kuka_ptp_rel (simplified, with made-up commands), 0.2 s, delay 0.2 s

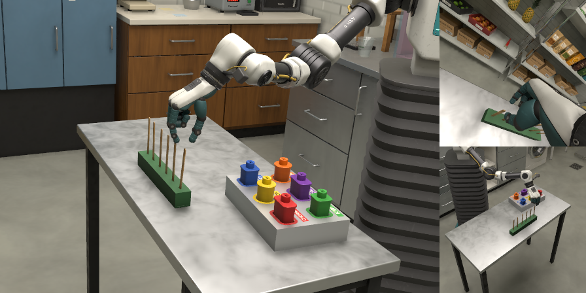R joints 41 32 59 -1 -74 42, 554 -594 171, 2 -2 -100, 54 -84 3, 11, tips 15 29 124, 16 65 126, 6 44 74, -10 40 66, -21 39 59. Torso joints 459. Base. Camera 1759 -248 641, -91 -20 -36, -24 97 7

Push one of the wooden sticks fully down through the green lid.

PTP_REL {A1 -0.91, A2 -0.46, A3 -0.88, A4 -0.07, A5 1.79, A6 0.23}
GRIP(11.1)
SET_index({index_x -0.9, index_y -0.3, index_z 0.0})
